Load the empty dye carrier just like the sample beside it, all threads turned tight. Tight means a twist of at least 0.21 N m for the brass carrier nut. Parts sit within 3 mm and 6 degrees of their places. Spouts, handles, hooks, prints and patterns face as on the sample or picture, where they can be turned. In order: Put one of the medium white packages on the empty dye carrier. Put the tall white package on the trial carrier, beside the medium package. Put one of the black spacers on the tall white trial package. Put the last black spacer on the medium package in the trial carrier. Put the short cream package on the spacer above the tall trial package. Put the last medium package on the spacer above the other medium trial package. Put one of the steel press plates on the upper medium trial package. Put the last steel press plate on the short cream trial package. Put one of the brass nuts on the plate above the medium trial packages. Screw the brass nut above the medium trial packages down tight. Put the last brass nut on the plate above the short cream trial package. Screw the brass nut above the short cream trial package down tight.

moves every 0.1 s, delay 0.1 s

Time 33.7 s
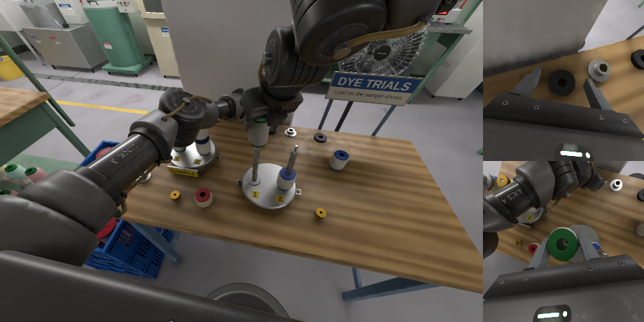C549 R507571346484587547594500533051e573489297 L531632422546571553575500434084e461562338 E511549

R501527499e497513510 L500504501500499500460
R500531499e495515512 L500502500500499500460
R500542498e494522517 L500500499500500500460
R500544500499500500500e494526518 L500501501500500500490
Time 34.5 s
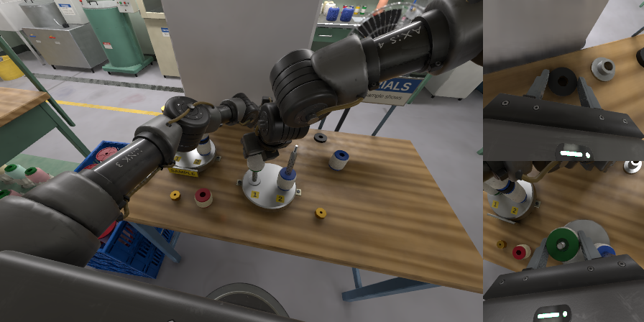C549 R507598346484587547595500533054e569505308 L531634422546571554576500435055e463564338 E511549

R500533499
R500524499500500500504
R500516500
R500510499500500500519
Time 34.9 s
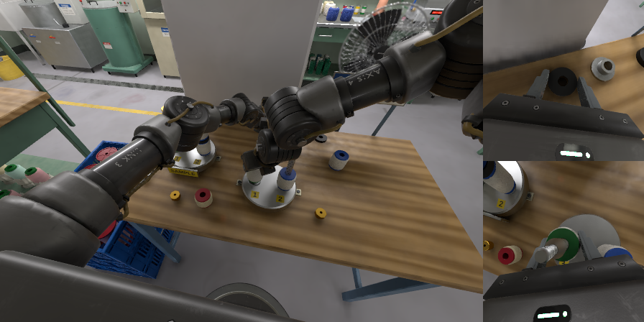C549 R507612346484587547595500533055e568515313 L531634422546571554576500435055e462564338 E511549

R500505500
hold
hold
hold
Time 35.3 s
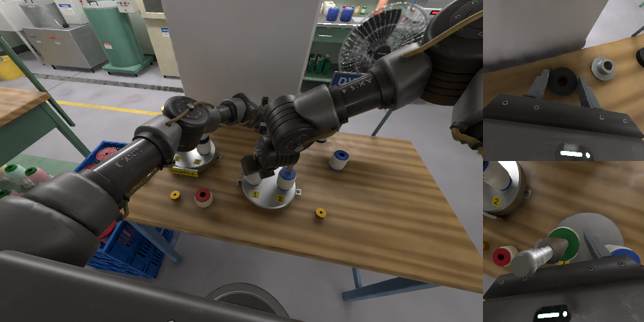C549 R507615346484587547595500533074e567517314 L531634422546571554576500435055e463564338 E511549

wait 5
R501495497
R503489493
R504479489e503478491
R505471487 L500500500
R507461487 L500495499
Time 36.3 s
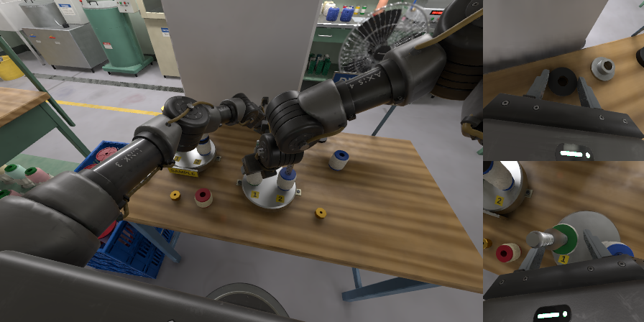C549 R508611344484587547595500533074e568513312 L531634422546571554576500435055e462564338 E511549

R510456489 L500487498
R512453494 L499476494500501499500
R513453501501500500510e520468477 L496468487500502500500
R515454509e523473477 L493463476500505500500
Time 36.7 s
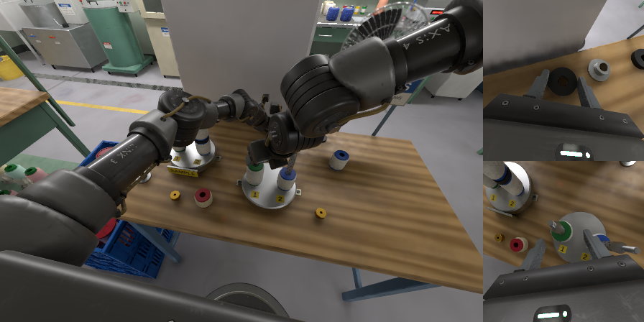C549 R512593339484587548595500533074e574500304 L531630421546571553575500434055e459560339 E511549

R519457517501500500500e526480479 L490460467500507500500
R527465526501500501500e531491483 L488461460499508500500
R534473533502500501500 L489460457499509500500
R539483537 L489463456499510500500e462464498
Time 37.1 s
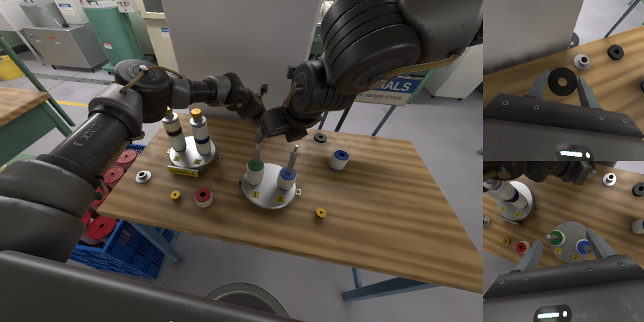C549 R520576346483586549594500533084e585491296 L527614409550571550570500429055e442545343 E511549

R541490538502500500500 L489463457499510500500e464465495
R541496539502500501500 L488463456499511500500e466467493
R541501539502501501500 L488462456500511500500
R541507539502501501500 L487462455500511500500
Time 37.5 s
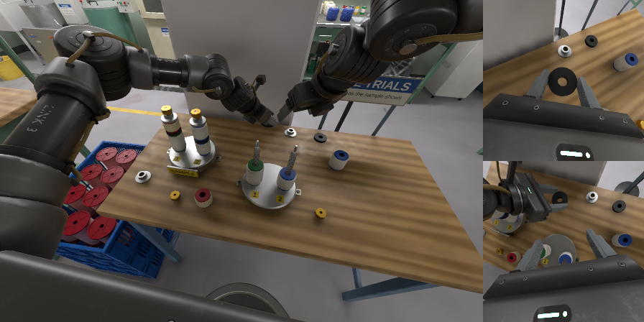C549 R535571361482584551594500533084e597495294 L522599391557571542560500420055e427531341 E511549

R540511538502500500500 L488464455499511500500
R539518537502500500500 L488464454499511500500
R538523536503500500500 L487466453499510500500
R536528533 L487468453500510500500e476474484
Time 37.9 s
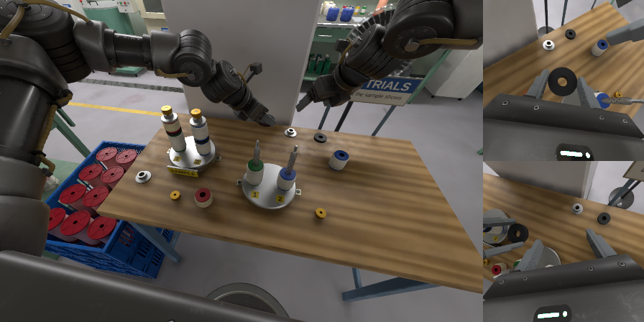C549 R552576377482583552595500533084e605504295 L517584373562571534547500412055e415520337 E511549

R534532532502501501500 L487472453499509500500
R531536529502501501500e506528510 L488480458499507501500
R529539528503500501500 L490490465499505500500
R527541527 L492499473500504500500
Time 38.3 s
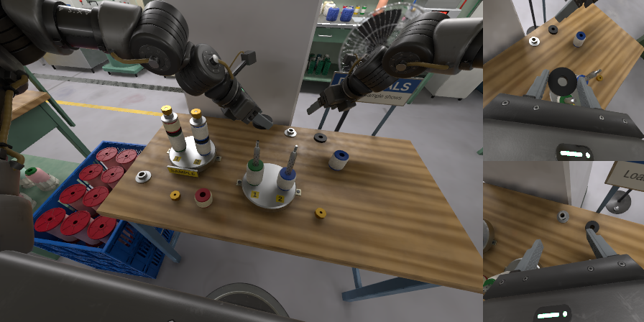C549 R566588390482582554595500532084e609515300 L512573355566571526537500407055e406511331 E511549

R527543526502500500500 L494504480500503500500
R526544525502501500500 L496507487
R525543524502501501500 L498508491499501500500
R521541521 L499506495
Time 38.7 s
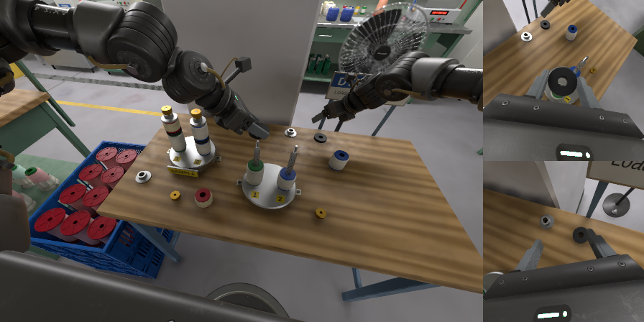C549 R578605401481580557595499532084e609529304 L509574346567571524533500406055e402511329 E511549

R516537516
R510532511501500500500
R506525507
R503520503501500500500
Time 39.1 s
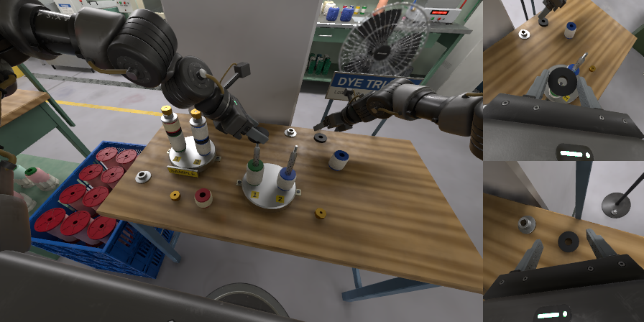C549 R585621407481580557595500532084e606543308 L509576344567571523532500405055e402512330 E511549

R501515501
R500508500
R500503500
hold
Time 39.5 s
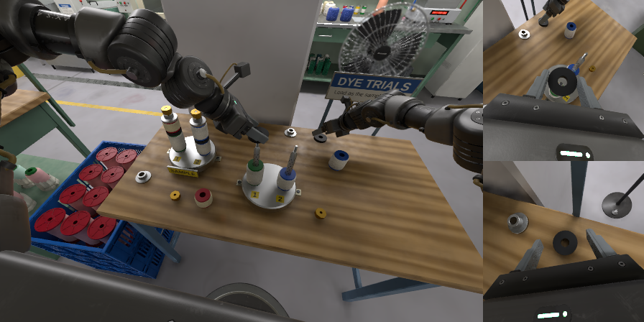C549 R586627408481579558595500532084e604549309 L509576344567571523533500405055e402512330 E511549

hold
R499503501 L500504500
R499507501 L500509500
R498513501 L500515500
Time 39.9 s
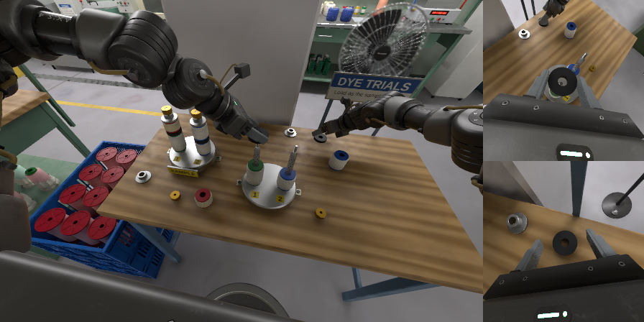C549 R586628409481579558595500532084e604549310 L509576345567571523533500405055e402512330 E511549

R499516502 L500519500
R499515501501499501500 L500521500
R500510500501500501460 L500522500
R501505500500500500460 L500524499501500500500e503514506
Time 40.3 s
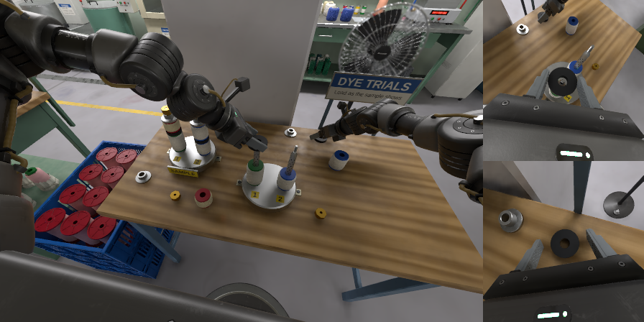C549 R585634409480579558594500533084e602554310 L509584345567571523533500405055e403517332 E511549

R500501500500500500460 L500526499
L499531500
R500500500500500500460 L500532501
R500500500500500500460 L500528500
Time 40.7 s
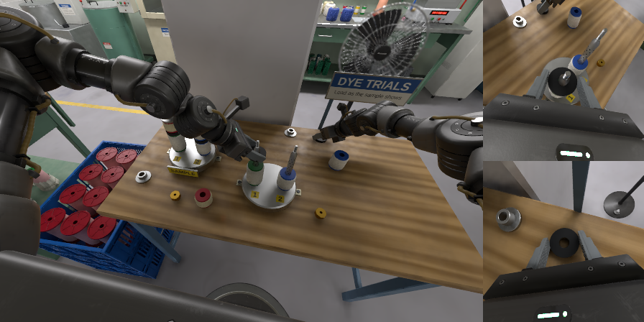C549 R585635409480579558595500533055e602555310 L509595345567571523532500405055e404525335 E511549

R500500500500500500490 L500521500
R500500500500500500490 L499514500
R500500500500500500490 L499510500500500500520
L500505500
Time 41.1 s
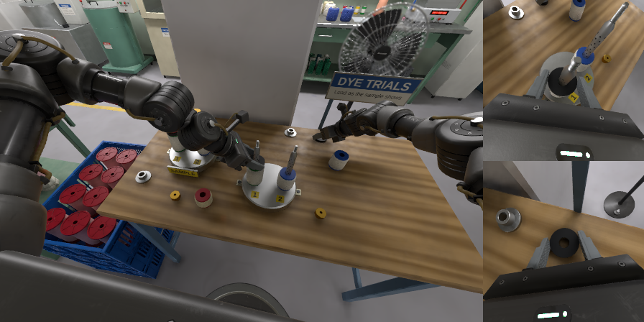C549 R585635409480579558595500533054e602555310 L509604345567571523532500405055e404533337 E511549

hold
hold
L500499500
hold
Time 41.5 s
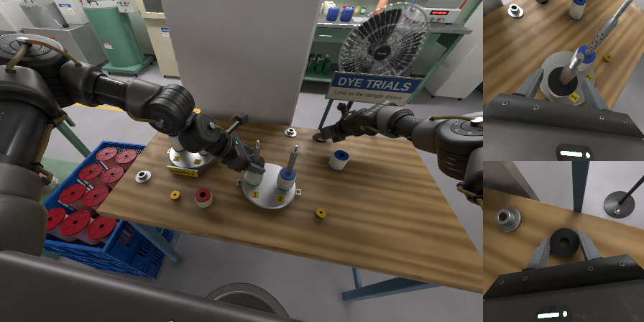C549 R585635409480579558595500533054e602555310 L509605345567571523532500405075e404534337 E511549

hold
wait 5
R499494499 L496496499
R499487498 L491492497
R496477495500500499500 L482489493500501500500e482488491
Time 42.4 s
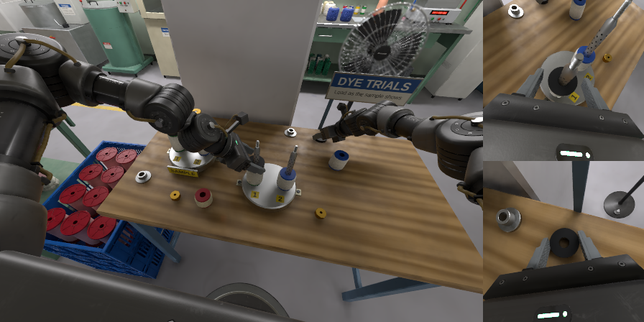C549 R585634409480579558595500533054e602554310 L509604344567571523532500405075e403533337 E511549

R492472489500499499500 L474489489500503500500e474491487
R484465482500498500500 L465494486500508500500e459500481
R480463474499497500500 L457503483500514500510
R474463468499496500500 L456511482500518500500
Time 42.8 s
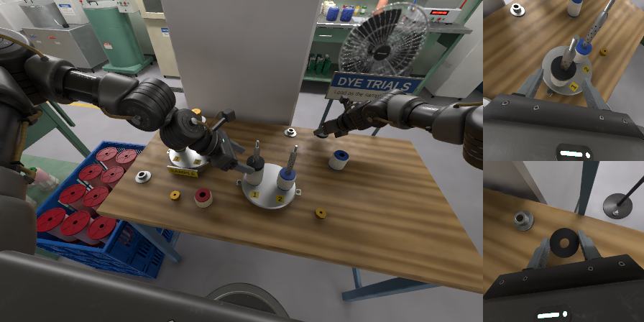C549 R582624405480579558594499533054e607544307 L499600341568571520528501404075e392531332 E511549

R472464465499496500500 L458516482499519500500
R472466464500496501500 L461518483499519500500
R474467465500495501500 L462520483500518500500
R473467465499495500500 L466522485500516501500
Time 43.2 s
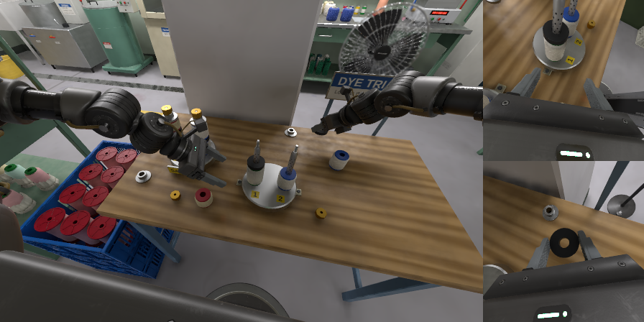C549 R572609392477579557592499538054e615531301 L482606334571571502503500400085e374538321 E511549

R471466465499495500500 L470524487500514501500e483510486
R472466465499495500500 L478523491500510500500e491507492
R472466464500495500500 L485522494500506500500
R472467464500495500500 L493518497
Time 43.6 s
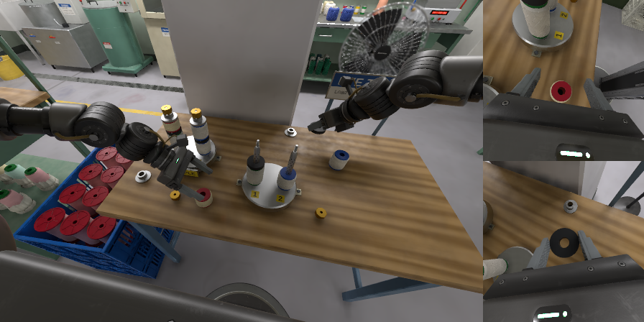C549 R559593376473579555589499545054e619517293 L469616328570571487482500402085e366544314 E511549

R472469463499495500500 L497515499
R471468463499495500500 L499509500
R470470463499496500500
R470474462499496501500
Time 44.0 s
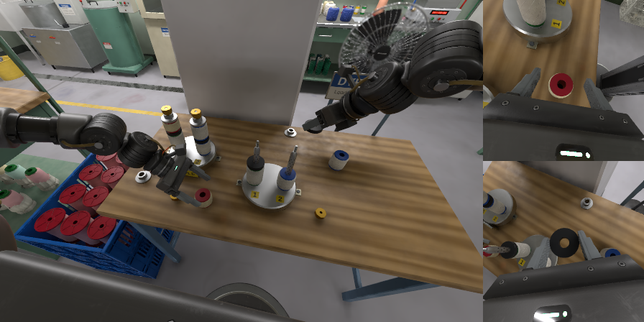C549 R548581361469579553586499551054e617507289 L467621327569571487481500402085e366546314 E511549

R471479463499496500500
R475486468500497500500
R479494474500498500500e489485498
R485501480e491490499
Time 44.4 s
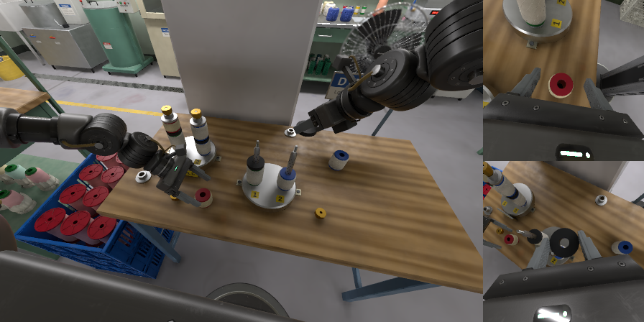C549 R538573348467579552584499554054e614501287 L467621328569571487481500402085e366546315 E511549

R489505485499499500500
R492507490
R495507494500499500500
R498506497
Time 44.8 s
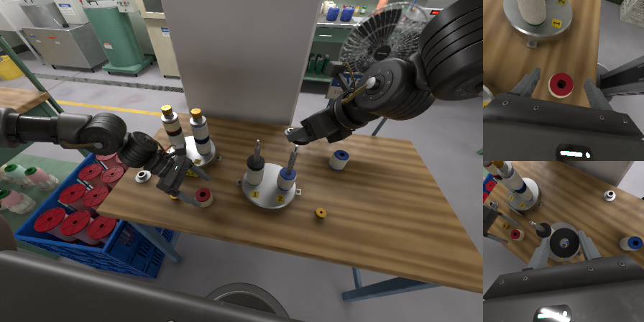C549 R533574341466579551583500555054e611498287 L467621327569571487481500402085e366546315 E511549

hold
hold
hold
R500504499 L500503499
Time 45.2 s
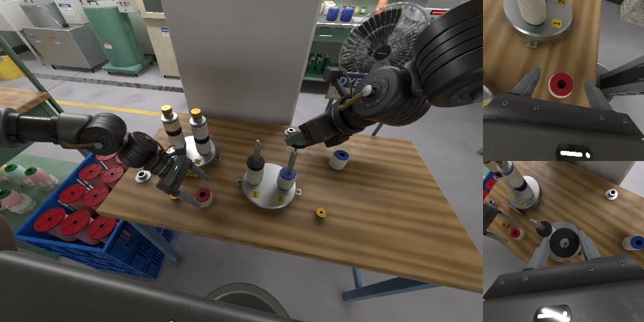C549 R532576341466579551583500556054e611499288 L467621327569571487481500402085e366546315 E511549

R500510499500500501500 L501507499
R500517500 L501515499
R501521500 L501520500
R500522500 L501521500
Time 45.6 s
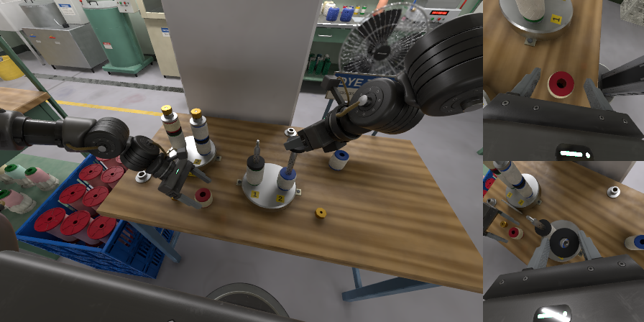C549 R532581340465579551583500556054e612502290 L468625327569571487481500402085e366548315 E511549

R500524500 L500520500
R499528500e498517512 L500515499
R500532500 L500510500500500500464
R500536499 L500505500
